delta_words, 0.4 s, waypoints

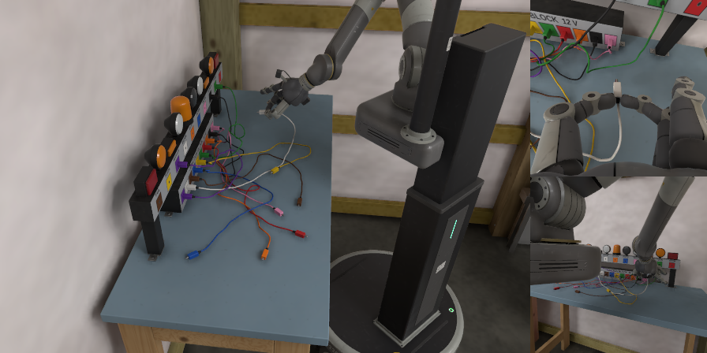R 6 816 1498, -73 67 13, 9 -10 99, 6, tips 0 -16 158, 30 102 174, 0 13 160, -30 102 174. Base. Camera 1778, 0 60 80, 100 0 0

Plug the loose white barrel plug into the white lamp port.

R left 86 up 41 near 112 tipaway 2 cw 5 tipright 4 close 6t500510494i500506496m500485492r500506496 B500500500
